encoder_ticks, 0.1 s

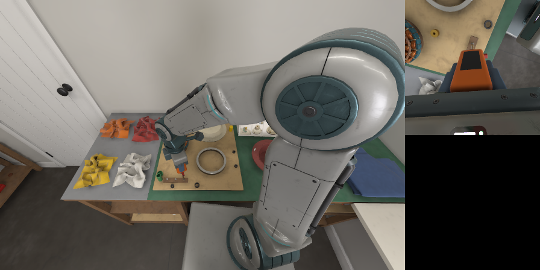R joints -18 10 36 128 -8 44 120, 285 281 180, 0 0 -100, -87 -49 0, 42. Torso joints 530. Base. Camera 0 158 717, 64 7 -77, 10 -99 0
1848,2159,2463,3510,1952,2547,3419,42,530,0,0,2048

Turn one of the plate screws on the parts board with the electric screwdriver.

1849,2155,2464,3508,1956,2552,3415,32,530,0,0,2048
